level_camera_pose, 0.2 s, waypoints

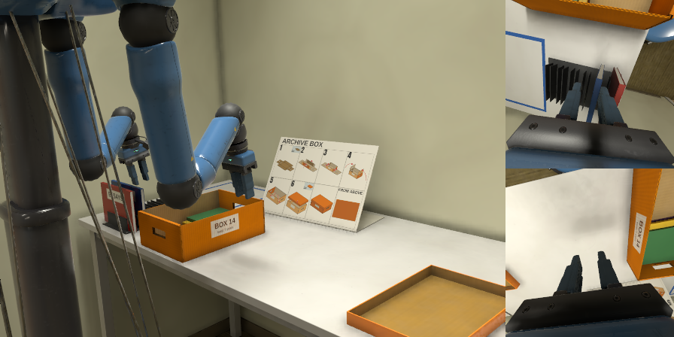R -42 405 1484, 13 98 12, -68 0 73, 30. L -411 435 1834, 14 98 12, -72 18 -67, 32. Base. Camera 617, -1 22 98, 100 5 0
R489601621513598512432500573030 L397609709514598512428518433032 B500500500

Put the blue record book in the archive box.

R489601621512599511432501573030 L390608715510599508427513433032
